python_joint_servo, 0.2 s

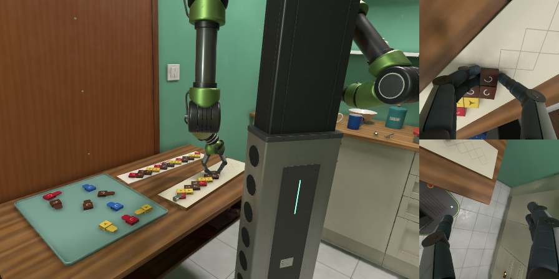R joints -8 -56 141 19 -85 30, 202 -179 215, 56 0 -83, 72 -49 48, 126, tips 0 -75 146, 12 74 147, -12 74 147. L joints -14 -15 92 41 -77 86, 326 86 33, 0 0 -100, -15 -99 0, 29, tips 0 24 145, 12 -23 147, -12 -22 146. Torso joints 799. Base. Camera -775 474 570, 90 -30 -31, -30 -95 5
right.servo_j([-0.139, -0.975, 2.466, 0.329, -1.487, 0.526])
right.gripper.move(0.126)
right.move_thumb(0.000, -0.075, 0.146)
right.move_index(0.012, 0.074, 0.147)
right.move_middle(-0.012, 0.074, 0.147)
left.servo_j([-0.245, -0.263, 1.608, 0.719, -1.340, 1.493])
left.gripper.move(0.029)
left.move_thumb(0.000, 0.024, 0.145)
left.move_index(0.012, -0.023, 0.147)
left.move_middle(-0.012, -0.022, 0.146)
torso.move(0.799)
base.move(0.000, 0.000, 0.000)

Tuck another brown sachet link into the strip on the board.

left.gripper.move(0.032)
left.move_thumb(0.000, 0.026, 0.145)
left.move_index(0.012, -0.025, 0.146)
left.move_middle(-0.012, -0.025, 0.146)
